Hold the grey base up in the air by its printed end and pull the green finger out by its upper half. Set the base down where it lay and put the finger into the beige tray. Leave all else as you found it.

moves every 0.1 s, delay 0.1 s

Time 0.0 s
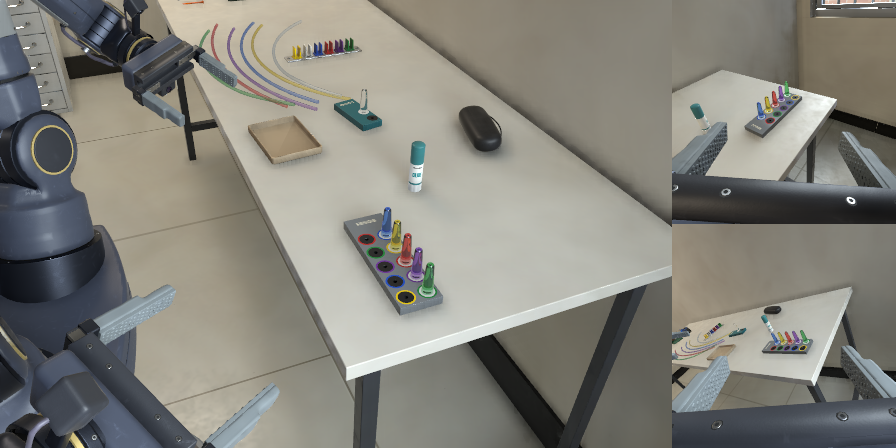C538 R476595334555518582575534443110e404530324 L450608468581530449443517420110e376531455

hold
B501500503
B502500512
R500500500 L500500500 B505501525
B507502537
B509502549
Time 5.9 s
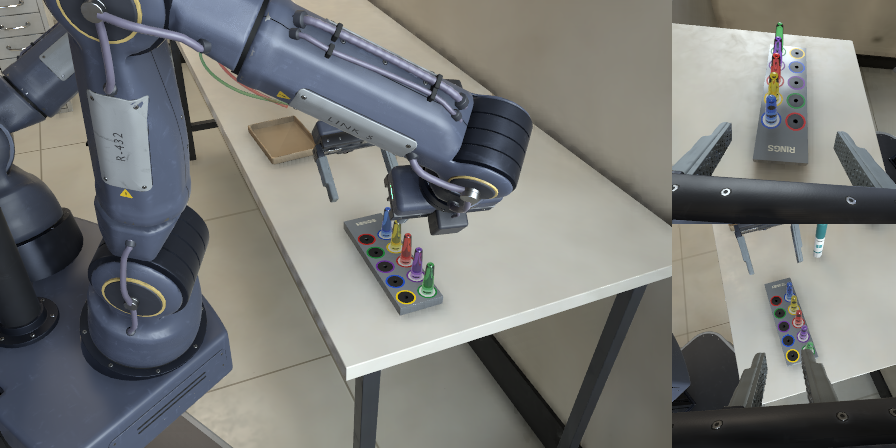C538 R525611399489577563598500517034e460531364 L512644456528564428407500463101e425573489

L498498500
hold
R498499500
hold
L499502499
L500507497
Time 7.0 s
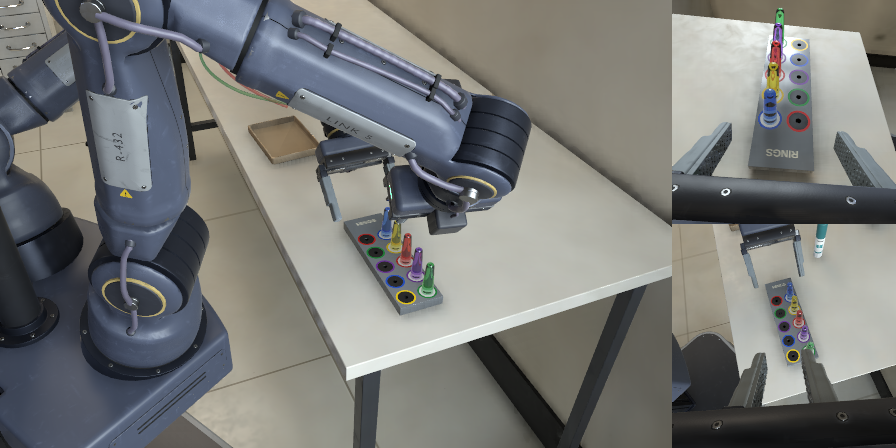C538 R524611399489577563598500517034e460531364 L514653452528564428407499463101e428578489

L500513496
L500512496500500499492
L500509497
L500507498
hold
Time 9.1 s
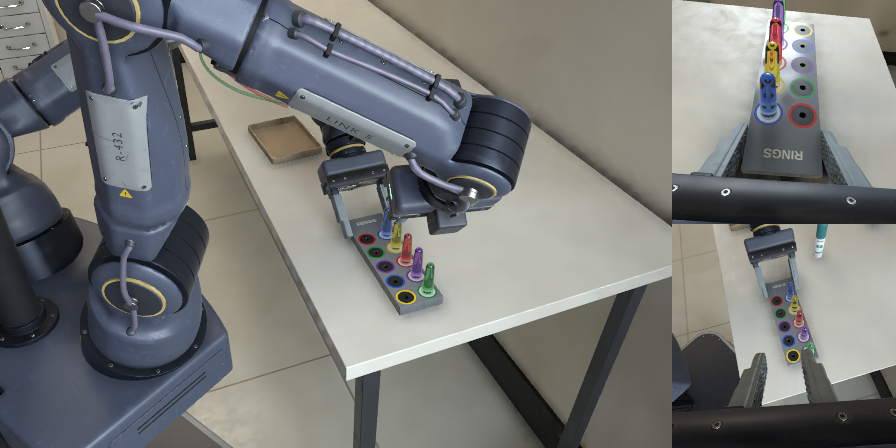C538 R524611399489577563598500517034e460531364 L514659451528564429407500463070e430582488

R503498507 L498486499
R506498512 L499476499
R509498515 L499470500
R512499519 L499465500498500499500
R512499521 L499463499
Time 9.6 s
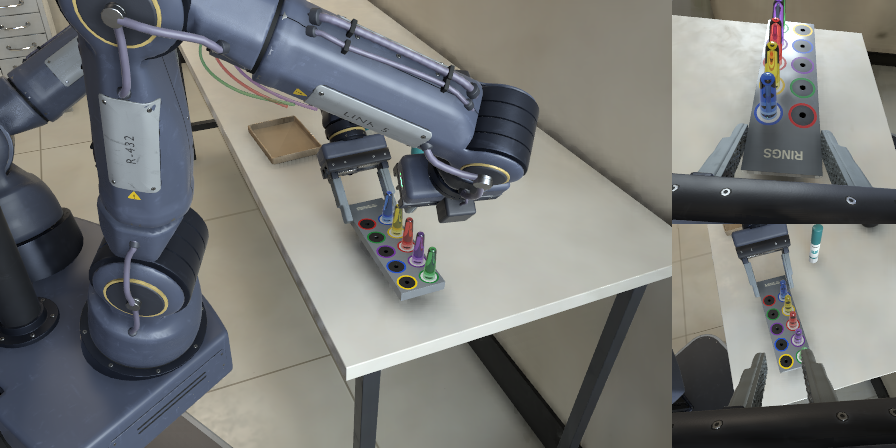C538 R528610404489577563598500517034e463531363 L514650451528565429407500463070e429577487

R511498519 L499466499
R509498515 L499471499
R506499511 L498479500
R504499508 L499485500
L499491500
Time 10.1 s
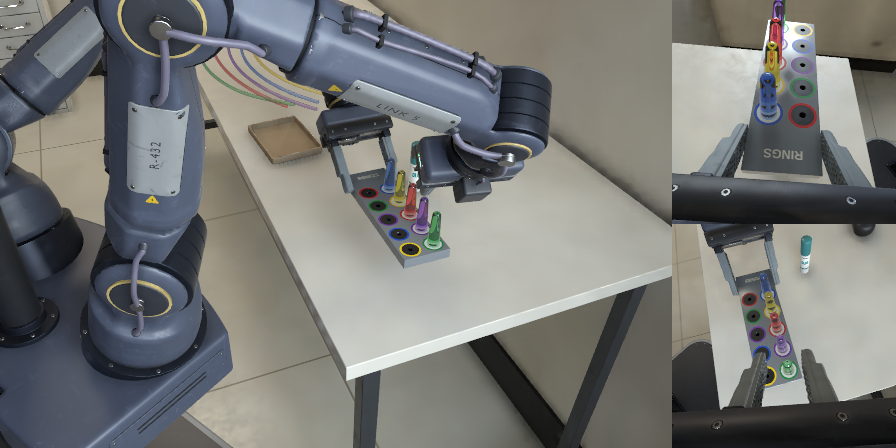C538 R533610413489577563598500517034e469533363 L514635451528564429407500463070e425569485

hold
hold
hold
R498506502
R497514504
R497518504
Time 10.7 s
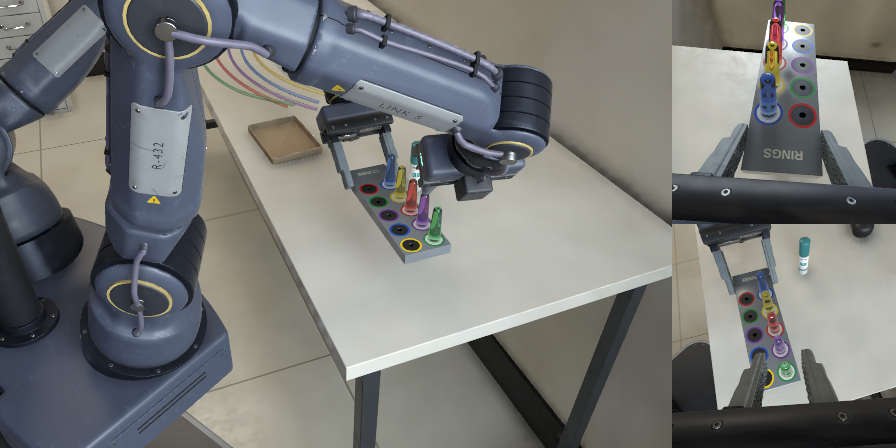C538 R534611414489577563599500517034e470533363 L514634450528564429407500463070e425568485

R498518504
R498518504
R498516503
R498515503500501500500
R498512502
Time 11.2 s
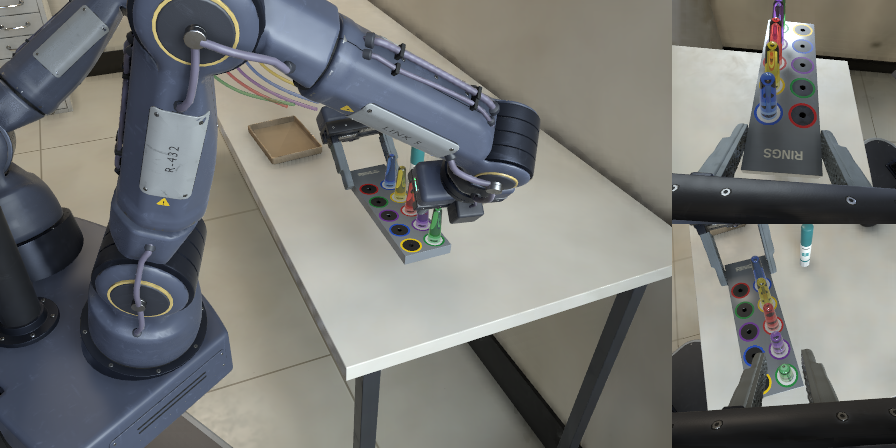C538 R533621416489577563598500517034e474535363 L514634450528564429407500463070e425568485

R498507501
hold
hold
R499499500500500500467
hold
hold
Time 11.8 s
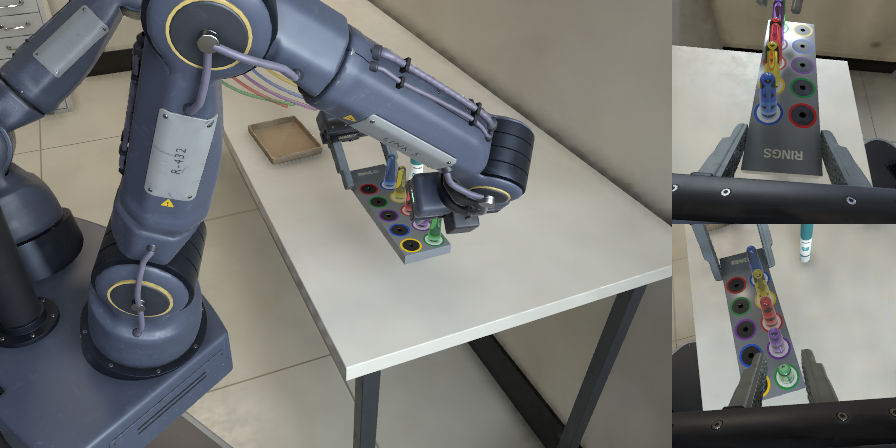C538 R533625417489577563599500517034e476535363 L514634450528564429407500463070e425568485

hold
hold
hold
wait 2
R498497500499496499500
R497496500499491499500
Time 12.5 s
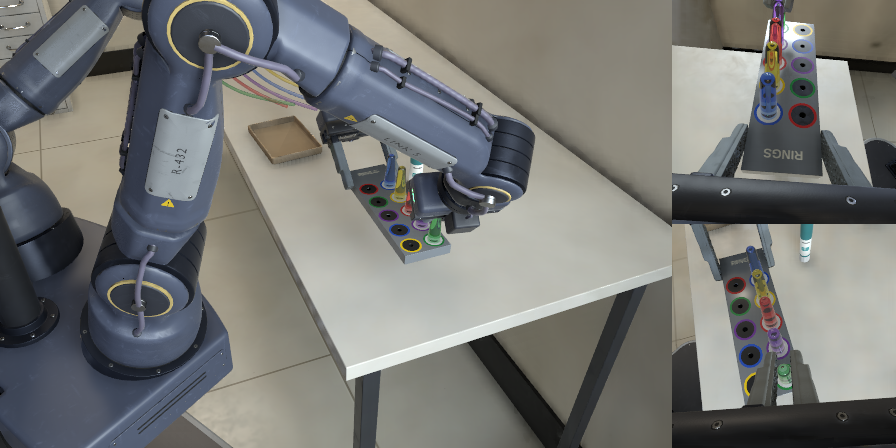C538 R533625417489577563599500517012e476535363 L514634450528564429407500463070e425568485

R497496500499487500500
R497496500499483500500
R497496500499481500500
R496497499499481500500
R496497499499481500500
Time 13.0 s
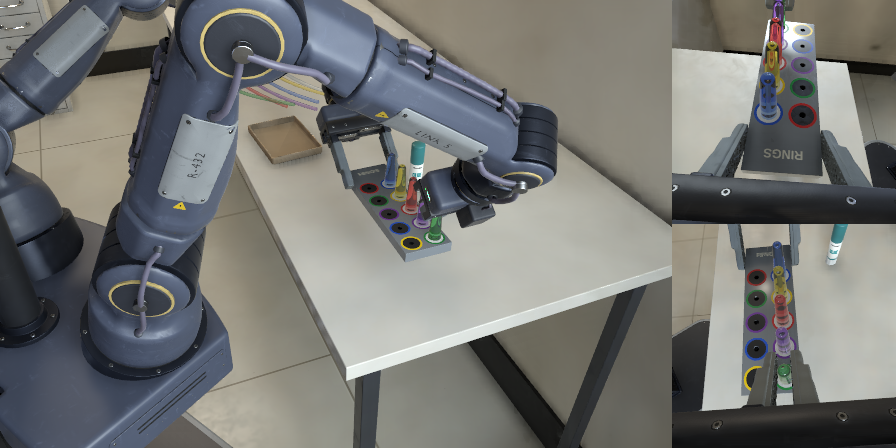C538 R532624417474578557591500541012e482538364 L514634450529563428407500463070e424569485

R497497499500481500500
R497497499500481501500
R497498498500481501500e518510501
R497498498499482500500
R497498498499483500500
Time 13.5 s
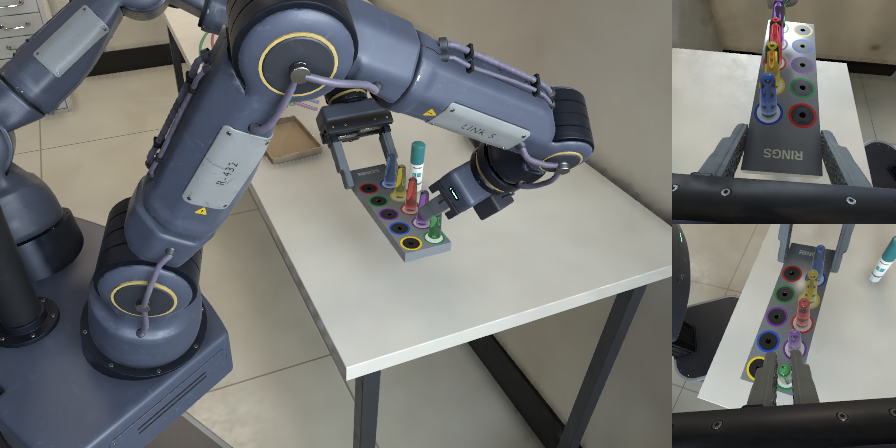C538 R531623416456578544572501570012e491542366 L514634451528563428407500463070e425569485

R498498499499489500500
hold
hold
hold
R498493500
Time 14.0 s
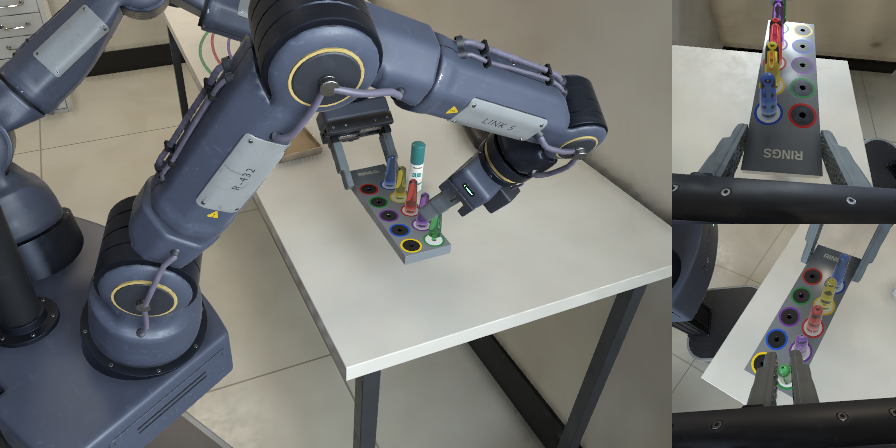C538 R531622416449579535559502581012e494544367 L514634451528564429407500463070e425568485

R498485500 L498499500
R499475501500498497500 L498502500
R498468501500495495500 L499507500
R497464503499492491500 L499514500
R494467506499490489500 L499519500
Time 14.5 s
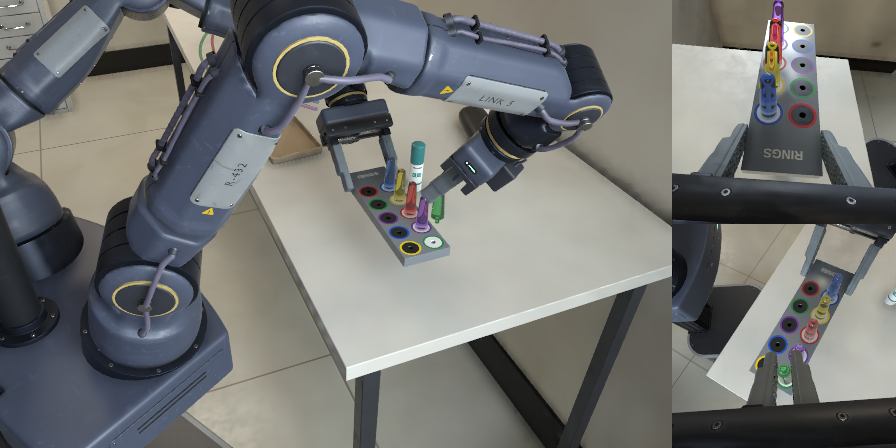C538 R531613416451581534557500582012e490541367 L514636450528564429407500463070e425569485

R484478517499490488500 L499523500
R474489528499490489500 L498527499498500499500
R468496535499490489500 L498526499
R466498537500490489500 L498524500
R466499537500491489500 L499517500
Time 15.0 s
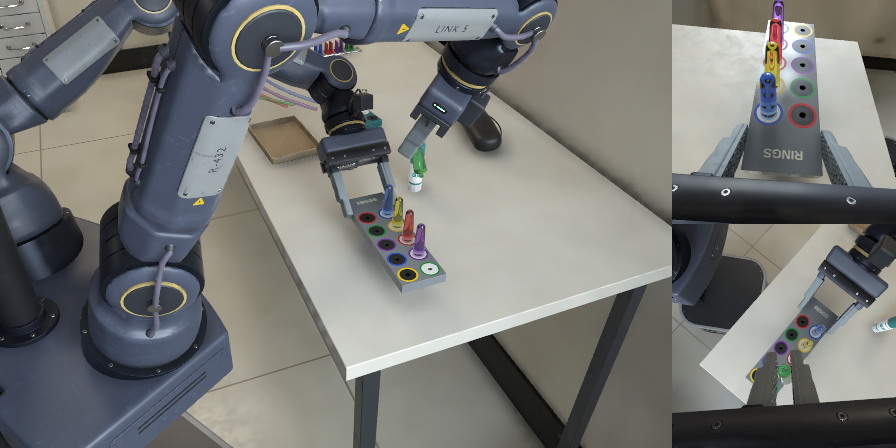C538 R521604427463590524540492591012e480536367 L514650450528563428407500463070e428576487

R467499537500491489500 L499513500
R470500533499492490500 L499509499
R474500527500493492500 L499507500e501508504
R481499520500495495500 L499505500e501507503
R488499513500497497500 L499505500500500500525e501506502
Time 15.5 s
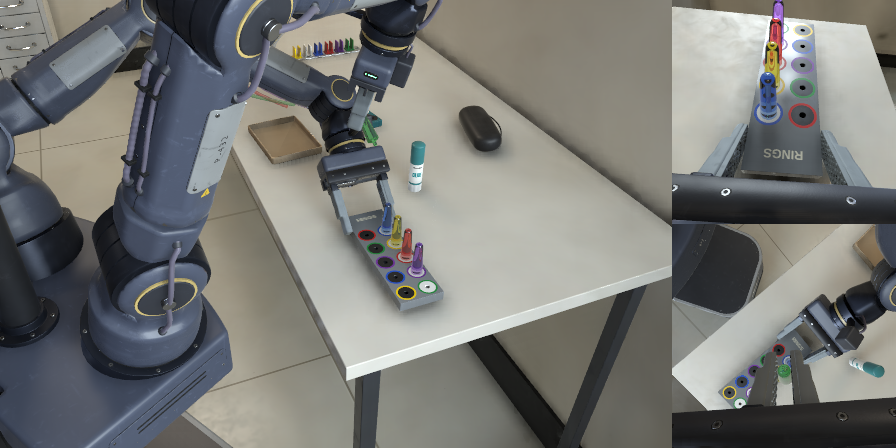C538 R505604444477596519523486596012e477535367 L514657450528563428407500463070e430581489

R493499506 L499503499
R496499502
hold
hold
R499499499500500499500
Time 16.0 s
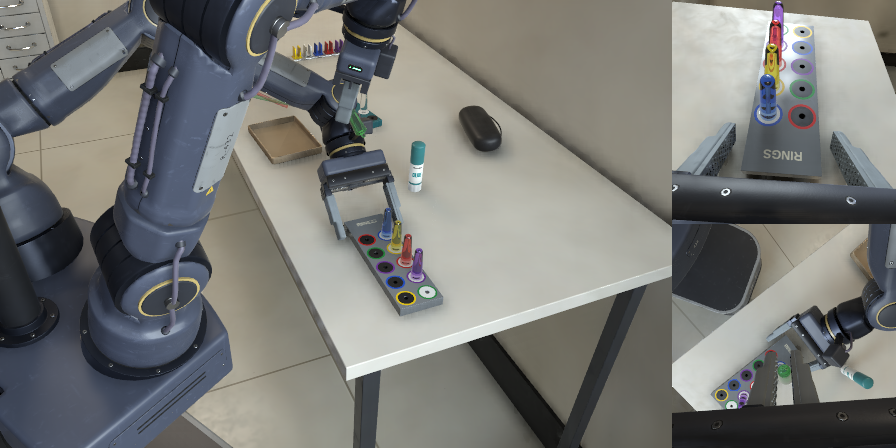C538 R502604448479596518520486597012e478535368 L514659450528564428407500463095e430582489

R499499499
hold
hold
L498492502
L497484505
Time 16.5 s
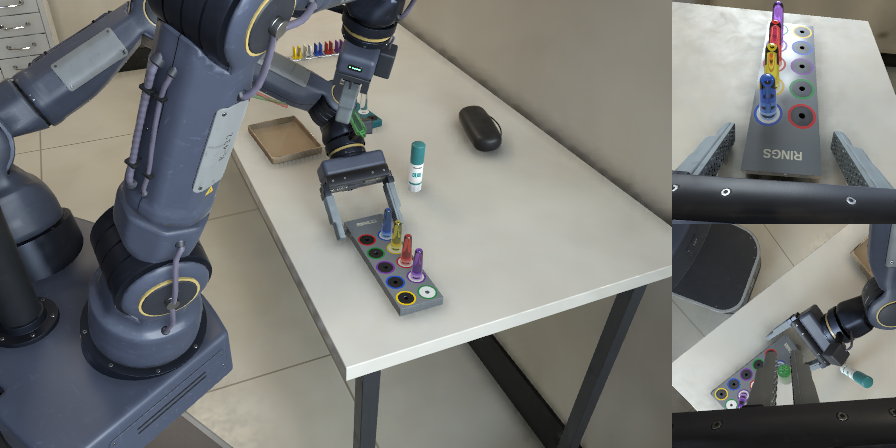C538 R502604448480596518520486597012e478535368 L514659450528563428407500463095e430582489

L495475509
L493470511
L487470515500498500500
L480474519500495500500
L470479524501492500500
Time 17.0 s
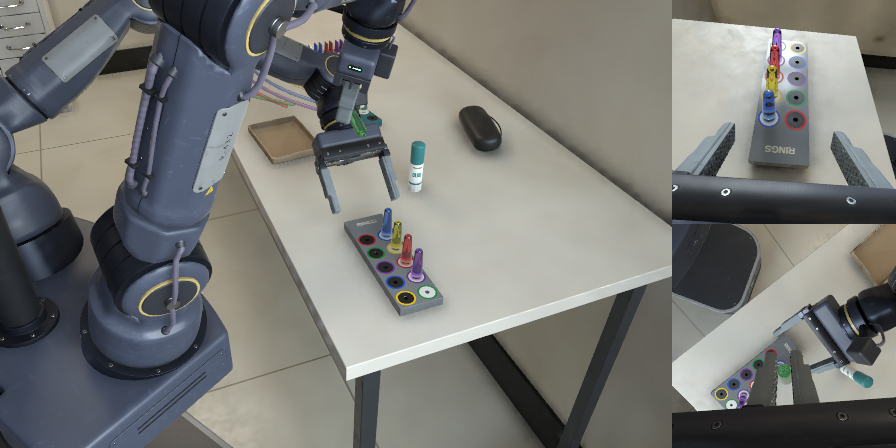C538 R502604448480596518520486597012e478535368 L511647455529564428407500462095e424574490

R498500501 L463483528501491501500
R496502507500498498500 L458486530501490501500
R493505514500497496500 L458487530501489501500
R489509525499495494500 L457486531501489501500
R486513534499493492500 L458486530501490501500
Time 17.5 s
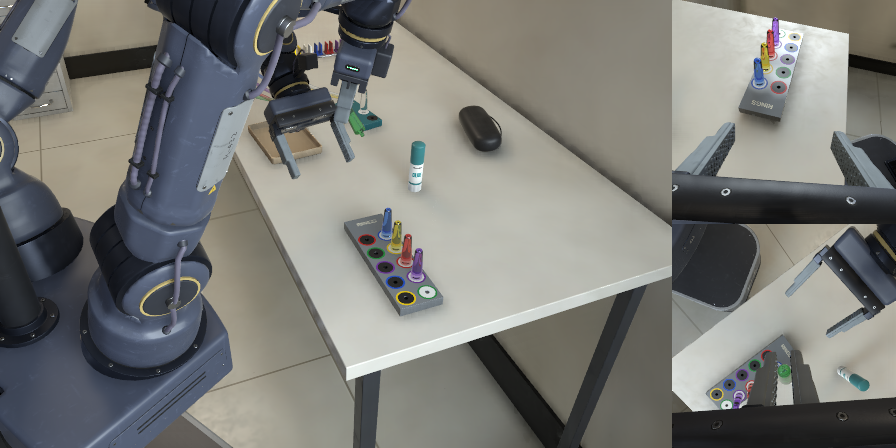C538 R501605451482597518517485597012e479535370 L492638470541565436416500446095e403558496

R484516541499491490500e524509529 L458487531500490501500
R482517544500490489500 L458487530500490501500
R481518546500490488500 L458487530501489501500
R481518547500490488500 L458487530501489501500
R482517547500490489500 L459487529501490502500
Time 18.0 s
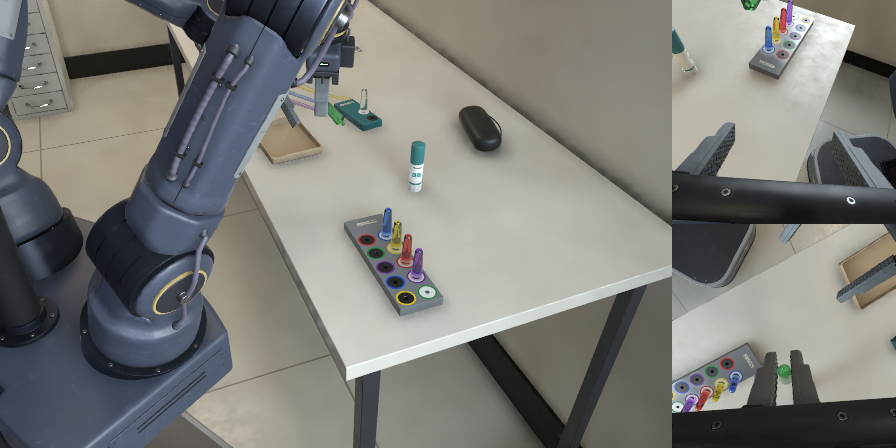C538 R492614472497599514499486599012e490540387 L470631486552566446428500431095e380547494

R483517546500491489500 L459487530501490502500
R483518546500491488500 L459487530501490501500
R482518546500490488500 L458487530501490501500
R482518547499490488500e489520552 L458487530501489501500
R483518546499490488500 L458487530501489501500
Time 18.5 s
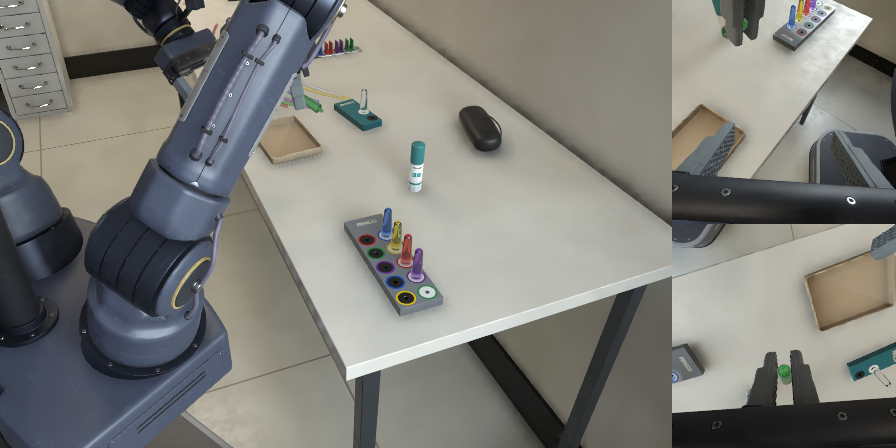C538 R482624497515598514478489597012e489547414 L447624502560568458443500418095e362540485

R482521546500490489500 L458487530501489501500
R482522543500490489500 L459487529501490501500
R484522537500491489500 L463489526501491501500
R487520530500492490500 L469491522501492501500
R491515521500494493500 L479492515500494501500
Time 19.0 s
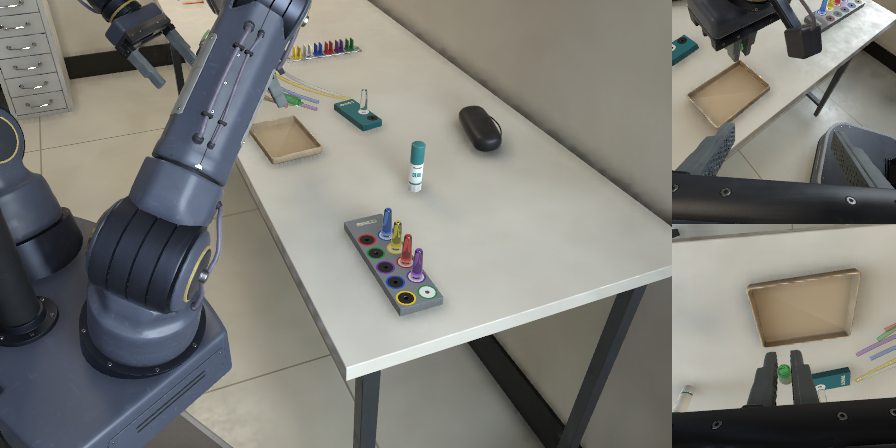C538 R472635521532593517460497591012e477559439 L425618517566570472460500408095e352537476

R494510513500496496500 L486494510500496501500
R498504505 L494498504
L498499500
hold
hold
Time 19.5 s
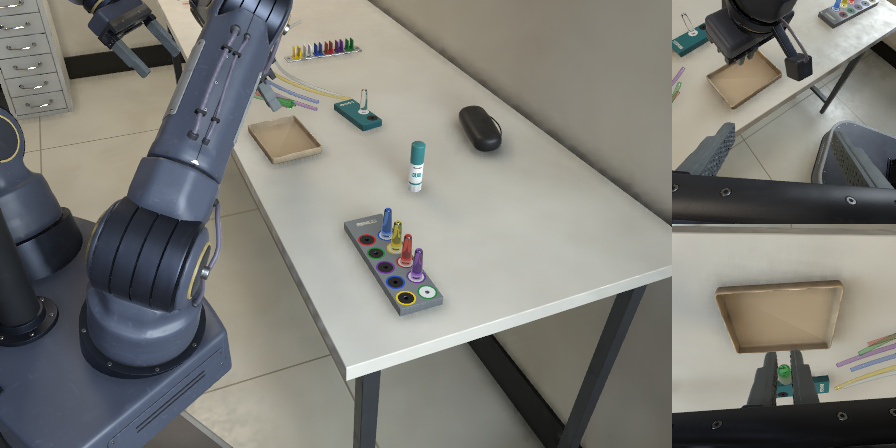C538 R469641528537591519454500589012e472564445 L418616522567571476466500406095e350536474

R500499499
hold
L501499498
L501499497
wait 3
R500505498
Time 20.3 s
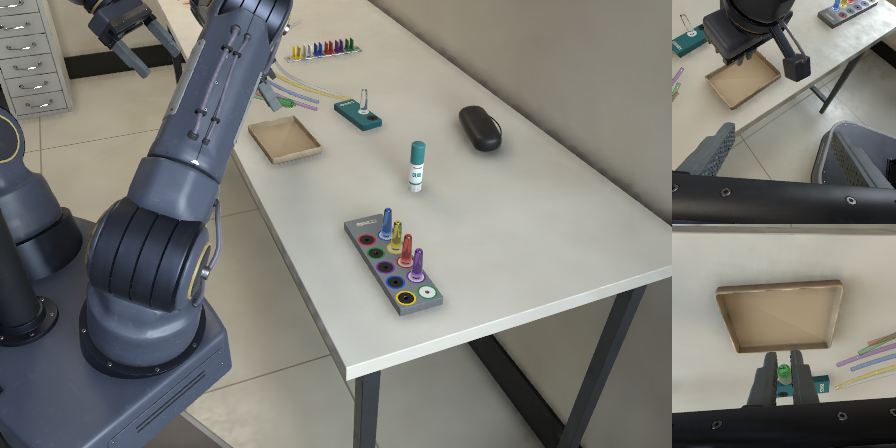C538 R469641528537591519454500589012e472564445 L418616522567571476466500406095e350536474

R500512498
R499520498
R499524498501500499500e502510506
R499525498
R500520499
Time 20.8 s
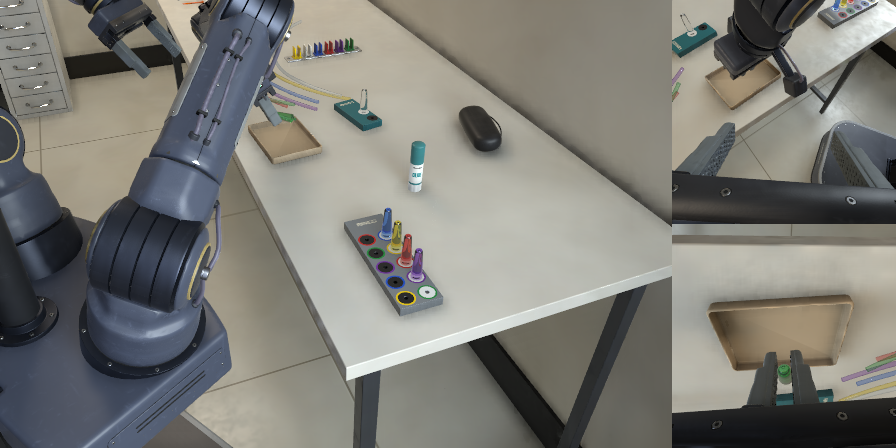C538 R468650527538590519454500589012e472567447 L418616522567571476466500406095e350536474

R500516498
R500513498
R500509499
R500506499500500500524
R500503499
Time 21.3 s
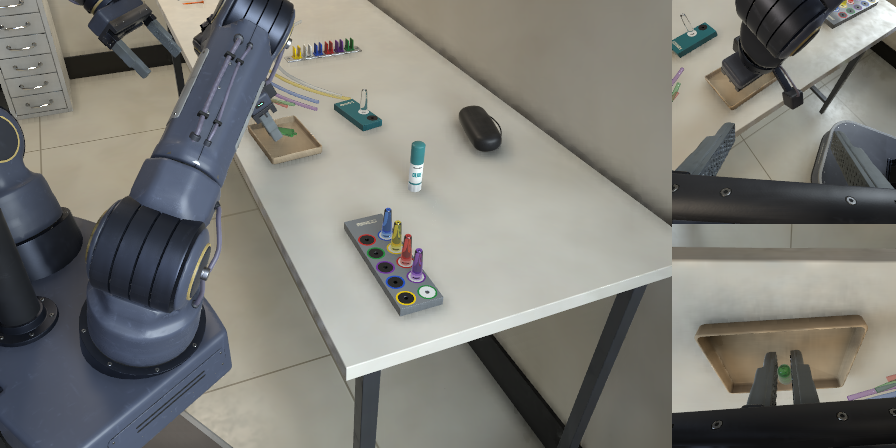C538 R468657527538590520454500589012e472570449 L418616522567571476466500406095e350536474

hold
hold
hold
hold
hold
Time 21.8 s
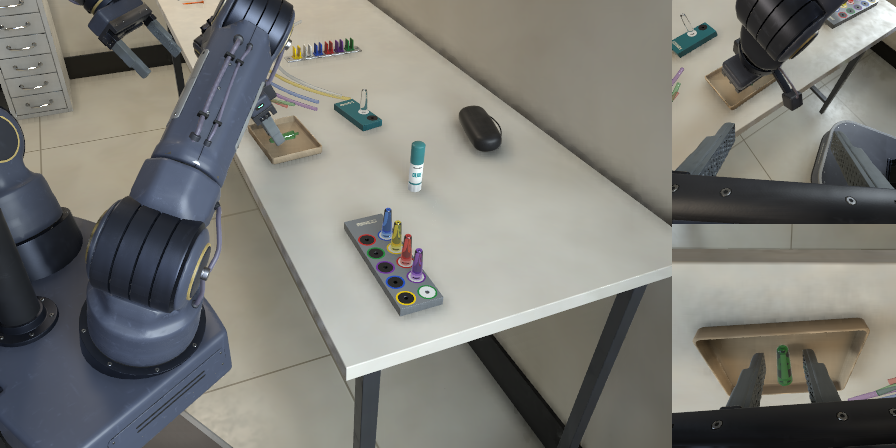C538 R468658527538590519454500589036e472571450 L418616522567571476466500406095e350536474

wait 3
R501499498
hold
R501499498
hold
hold
R500493499
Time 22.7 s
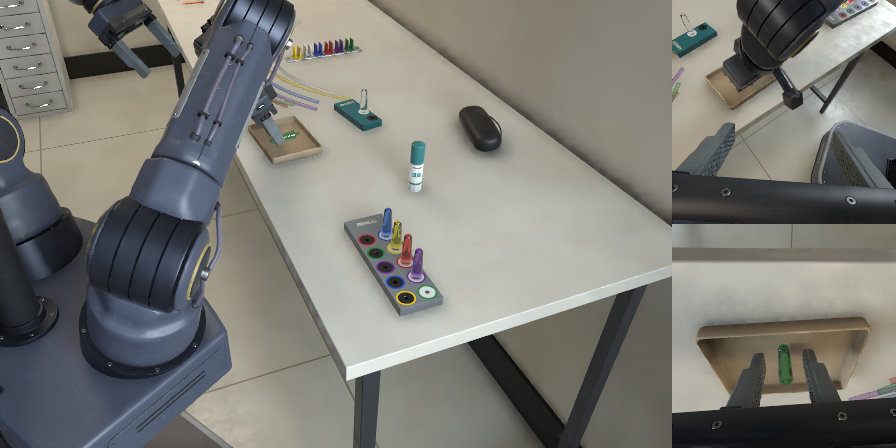C538 R469658527538590520454500589036e472571450 L418616522567571476466500406095e350536474

R500485499
R499476498
R499469497500500500506
R500464491
R500461485500500500515e506480482
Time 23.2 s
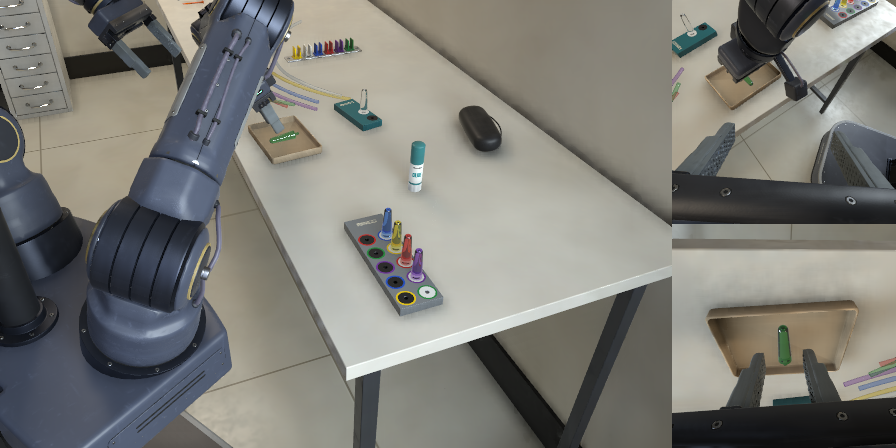C538 R468649527538590519454500589036e472566447 L418616522567571476466500406095e350536474

R500460478
R500461475500500500513
R499465477
R500471480
R500479485
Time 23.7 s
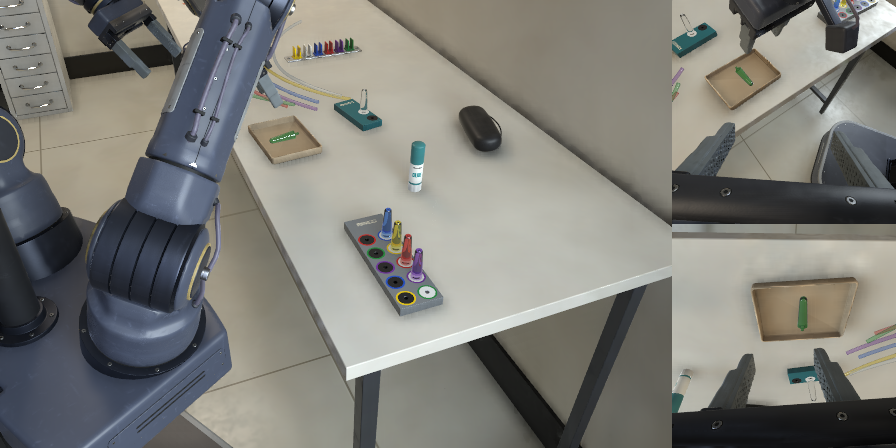C538 R468629517538590520454500589058e474554435 L418616522567571476466500406095e350536474

R500487490
R500493494
R500498497500500500503
hold
hold
